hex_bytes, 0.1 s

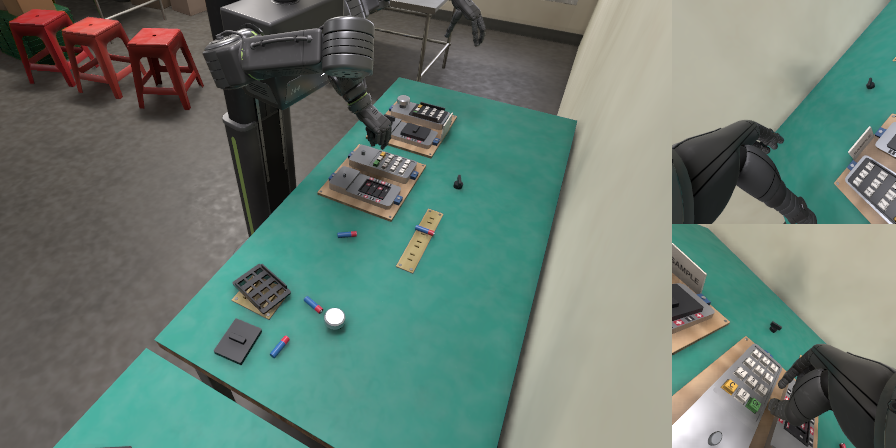R 119 663 952, 2 100 -2, 87 -3 -49, 7, tips 13 25 104, 13 54 105, 5 37 61, -8 34 54, -19 34 49. L 383 499 1267, 0 100 0, -79 0 62, 81, tips 13 10 103, 18 -89 104, 3 -90 105, -11 -90 102, -24 -88 86. Base. Camera 763, 0 72 70, 100 0 0

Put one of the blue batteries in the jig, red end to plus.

800800800800800800E7180080080080080080080080080080080080080B7F380B800800800800800800000800800800800800800800800800800800800800800800800800800
